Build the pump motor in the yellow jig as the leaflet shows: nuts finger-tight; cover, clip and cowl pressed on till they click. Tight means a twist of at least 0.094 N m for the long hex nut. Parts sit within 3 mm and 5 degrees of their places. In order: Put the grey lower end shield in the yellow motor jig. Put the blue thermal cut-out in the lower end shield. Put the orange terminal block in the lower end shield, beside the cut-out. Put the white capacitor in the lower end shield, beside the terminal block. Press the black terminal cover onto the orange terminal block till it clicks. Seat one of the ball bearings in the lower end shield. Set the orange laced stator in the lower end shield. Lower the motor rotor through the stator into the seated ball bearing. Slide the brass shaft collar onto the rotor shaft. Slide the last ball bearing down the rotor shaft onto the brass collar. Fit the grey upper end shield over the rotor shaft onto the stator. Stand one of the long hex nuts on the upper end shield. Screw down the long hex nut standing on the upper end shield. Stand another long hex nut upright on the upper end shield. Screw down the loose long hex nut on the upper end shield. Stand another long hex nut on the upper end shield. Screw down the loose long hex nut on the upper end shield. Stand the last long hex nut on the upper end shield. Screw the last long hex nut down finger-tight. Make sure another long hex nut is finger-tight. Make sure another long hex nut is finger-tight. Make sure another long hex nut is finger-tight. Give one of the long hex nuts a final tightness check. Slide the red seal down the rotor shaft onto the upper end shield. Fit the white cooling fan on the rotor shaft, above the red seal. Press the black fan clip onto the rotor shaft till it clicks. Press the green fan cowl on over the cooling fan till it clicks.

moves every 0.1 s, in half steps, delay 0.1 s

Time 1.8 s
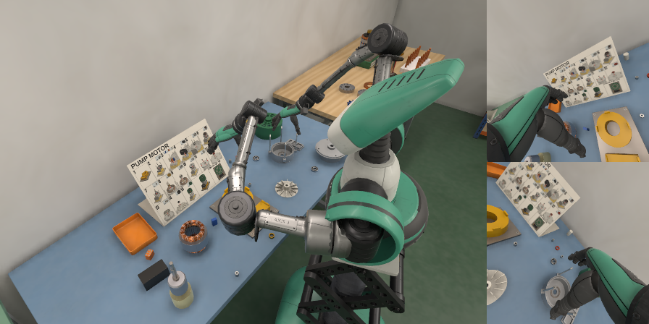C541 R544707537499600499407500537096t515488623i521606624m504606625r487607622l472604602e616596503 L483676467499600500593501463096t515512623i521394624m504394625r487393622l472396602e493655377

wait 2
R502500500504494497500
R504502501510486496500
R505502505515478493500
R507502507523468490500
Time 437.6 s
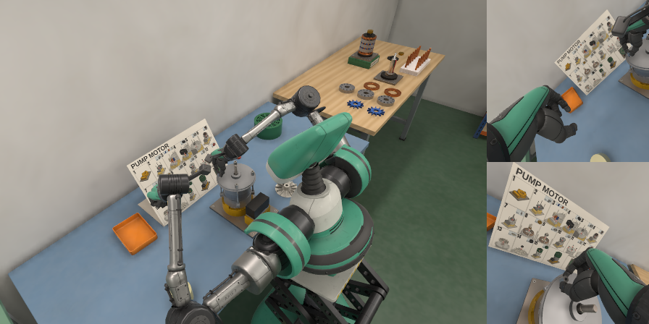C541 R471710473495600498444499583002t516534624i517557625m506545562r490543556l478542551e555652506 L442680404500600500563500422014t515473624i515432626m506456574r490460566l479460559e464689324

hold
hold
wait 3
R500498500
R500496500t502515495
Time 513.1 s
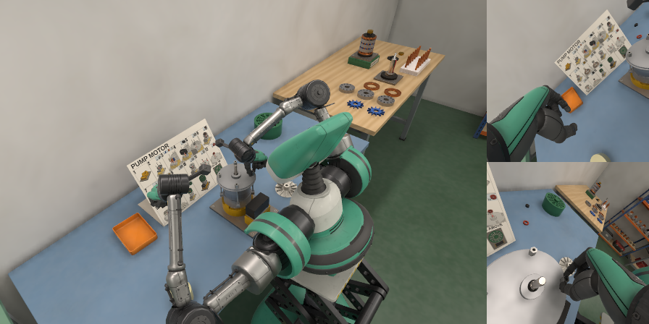C541 R504712475499600500554500584002t515534625i516559626m506543574r490540566l479539560e559639495 L442680404500600500563500422014t515473624i515432626m506456574r490460566l479460559e464689323

Rt506542475i509462475m500500497r500500497l501500497
Rt506542476i509462475m500500497r500500497
Rm500500497r500500497l501501497
Rm500500497r500500497
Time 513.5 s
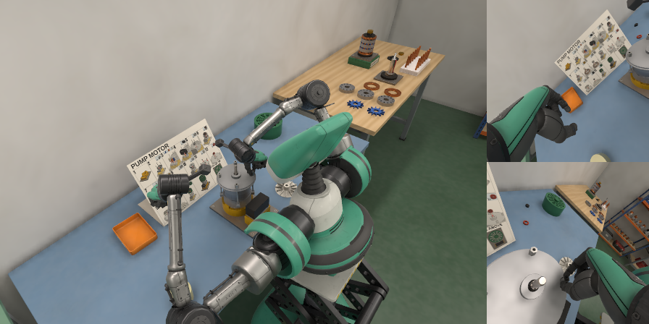C541 R504712475499600500554500584000t515536624i516557625m506544571r490540563l479539557e559639495 L442680404500600500563500422014t515473624i515432626m506456574r490460566l479460559e464689323

Rm500500497r500500497l500500498
Rm500500497r500500497l500500498
hold
R502498500498502500500m500500497r500501498l500501498
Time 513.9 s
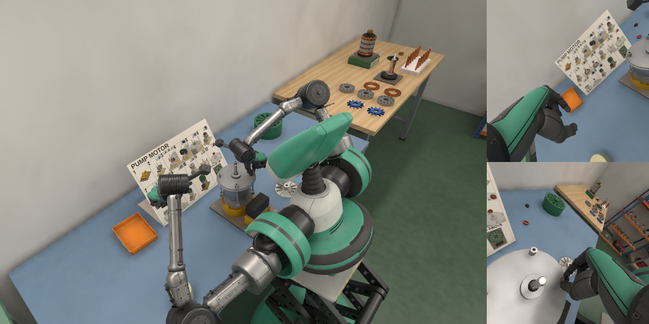C541 R504712475499600500554500584000t515536624i516557625m506544567r491540559l479540553e559639495 L442680404500600500563500422014t515473624i515432626m506456574r490460566l479460559e464689323

R502498500498512500500
R502500500500522500500
R502500500500528500500m500501498r499501499l500501499
R502498500500530500500
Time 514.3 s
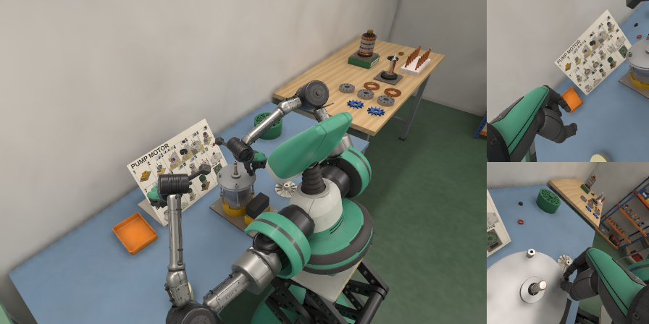C541 R504712475499600500562500578000t514536624i516557625m506544565r491541557l479541552e559639495 L442680404500600500563500422014t515473624i515432626m506456574r490460566l479460559e464689323

R502498498500530500500
R502498498500530498500t509542476r500502499e490498489
R502498498500530498500
R504498497500528500500
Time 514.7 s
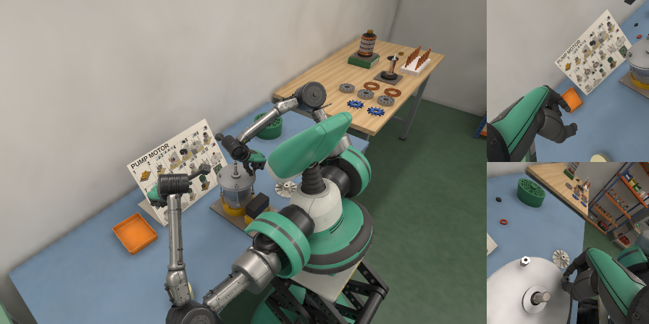C541 R504712475500600500577500563000t511536624i517556625m506545563r490542556l478542551e556640494 L442680404500600500563500422014t515473624i515432626m506456574r490460566l479460559e464689323

R504498497500518500500t513541476i508463476
hold
hold
R503498495498508500500e498510511
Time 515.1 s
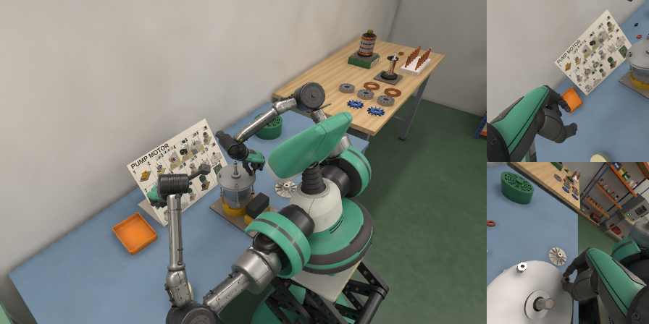C541 R504712476500600501584500555000t510537624i517556625m506545563r490543556l478542551e555640493 L442681404500600500563500422014t515473624i515432626m506456574r490460566l479460559e464689323

R504498497498518500500t515542476e493518519
R502498498500524500500
R501498496500524500500
R501498496500524500500
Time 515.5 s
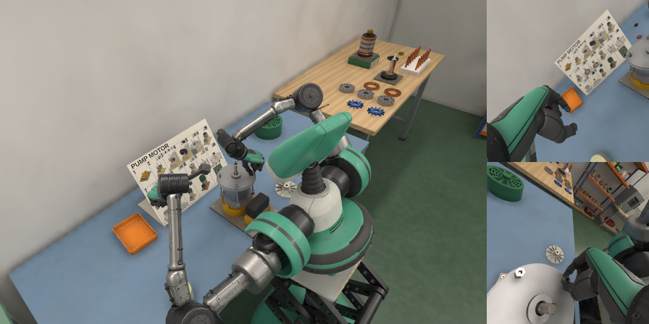C541 R504712476500600501590500544000t508537623i517556624m506545563r490543556l478542551e555642496 L442680404500600500562500422014t515473624i515432626m506456574r490460566l479460559e464689323

R501498496500524500500t518541476i507464477
R501498496500524500500
R501498496498522500500t520541475
R501498496498514502500
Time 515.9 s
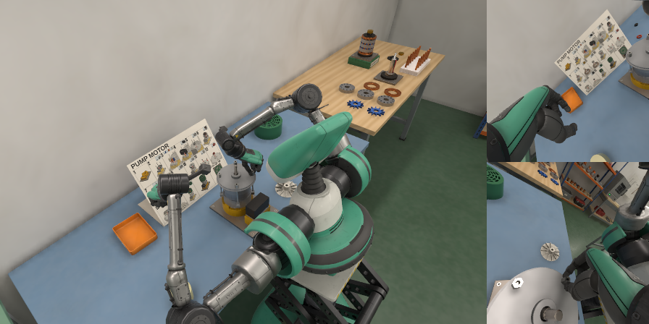C541 R504712476500600501596500528000t506538623i518555624m506545563r490543556l478542551e554643496 L442680404500600500562500422014t515473624i515432626m506456574r490460566l479460559e464689323

Rt523541475
R501496494500502500500
hold
hold
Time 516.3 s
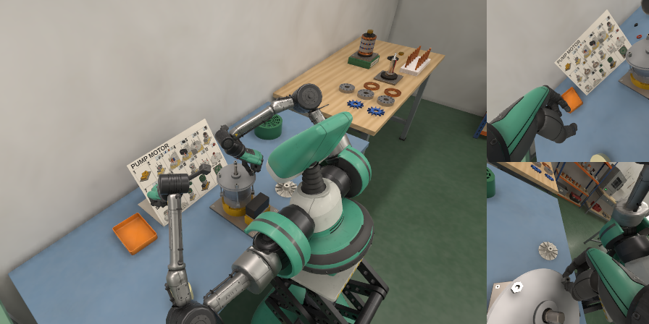C541 R504712476500600501597500524000t506538623i518555624m506545563r490543556l478542551e554643496 L442680404500600500563500422014t515473624i515432626m506456574r490460566l479460559e464689323

R501498494498512502500
R501498494498522502500e502508512
R501496494498518500500
hold
